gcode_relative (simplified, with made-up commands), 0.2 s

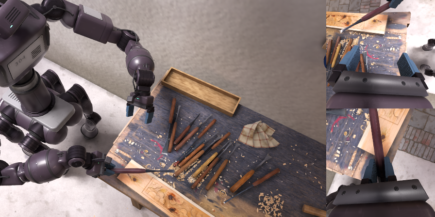R 718 -173 97, 59 29 -75, 51 -86 7, 20. L 717 64 201, 23 -66 -71, -95 1 -31, 94. Camera 1112 -437 1321, -25 45 -86, 86 51 2

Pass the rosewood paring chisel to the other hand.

T1 G91 G1 X1.8 Y8.4 Z12.4 A-1.6 B-1.4 C8.1 S0.0
T2 G91 G1 X0.0 Y-0.1 Z0.0
